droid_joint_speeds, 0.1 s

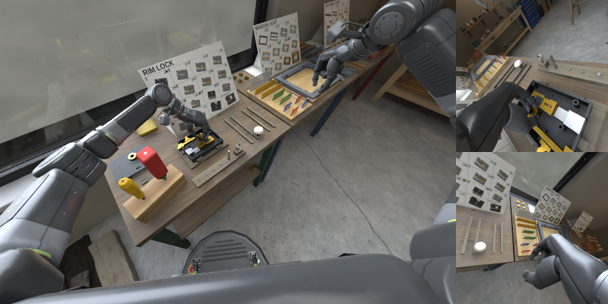R joints 89 63 -61 100 70 -86 33, 529 -346 282, -2 -2 -100, 100 0 -2, 14, tips 15 26 124, 16 67 125, 6 43 74, -10 40 66, -21 39 60. L joints 69 24 -64 65 96 -72 -54, 554 67 53, -5 -2 -100, -7 100 -2, 11, tips 15 -33 124, 24 -59 126, 6 -60 124, -10 -43 56, -22 -42 51. Torso joints 260. Base. Head -6 51. Camera 102 -9 558, 57 -6 -82, -10 -100 1

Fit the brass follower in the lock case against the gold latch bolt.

[0.00, 0.00, 0.00, 0.00, 0.00, 0.00, 0.00, 0.85, 0.000, 0.000, 0.000, 0.000, 0.000, 0.000, 0.000, 0.000, 0.000, 0.000, 0.000, 0.000, 0.000, 0.000, 0.000, -0.01, -0.01, 0.00, -0.02, 0.00, 0.01, -0.02, 1.00, -0.009, 0.000, 0.001, 0.000, 0.000, 0.000, 0.000, 0.000, 0.000, 0.000, 0.000, 0.000, 0.000, 0.000, 0.000, 0.000, 0.000, 0.000, 0.00, 0.00, 0.00]
